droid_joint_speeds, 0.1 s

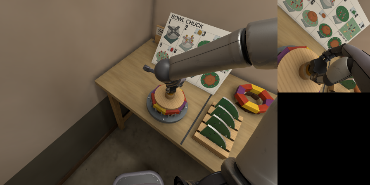R joints 148 24 23 123 -90 -62 129, 457 -188 996, 0 0 -100, 57 -82 0, 36, tips 13 14 105, 20 62 105, 6 62 106, -8 35 47. Torso joints 787. Base. Head -6 54. Camera 123 -8 1450, 58 -6 -81, -10 -100 0

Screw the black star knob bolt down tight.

[-0.38, -0.38, 0.00, -0.88, 1.28, -0.70, 0.89, 0.74, 0.000, 0.000, 0.000, 0.000, 0.000, 0.000, 0.000, 0.000, 0.000, 0.000, 0.000, 0.000, 0.000, 0.000, 0.000, 0.00, 0.00, 0.00]
